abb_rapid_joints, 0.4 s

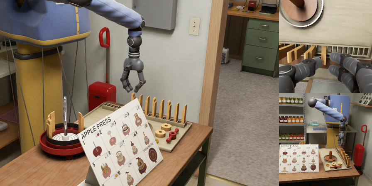R joints 97 14 -116 111 -65 -3 -10, 617 47 160, 0 1 -100, -97 -26 0, 15, tips 0 -19 177, 15 18 178, -15 18 178. Torso joints 849. Camera 1908 -1497 948, -58 72 -37, 77 64 5
MoveAbsJ [96.6,14.1,-115.9,111.4,-64.9,-3.0,-9.6], vmax, fine, tool0;
g_MoveTo 14.8;
Set_thumb [0.0,-19.3,176.8];
Set_index [15.2,18.3,178.5];
Set_middle [-15.2,17.7,178.1];
Set_torso [849.1];

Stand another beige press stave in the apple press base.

MoveAbsJ [94.8,13.6,-116.7,110.0,-64.1,-4.3,-10.7], vmax, fine, tool0;
g_MoveTo 14.3;
Set_thumb [0.0,-18.9,176.3];
Set_index [15.2,18.4,178.4];
Set_middle [-15.2,17.5,178.1];
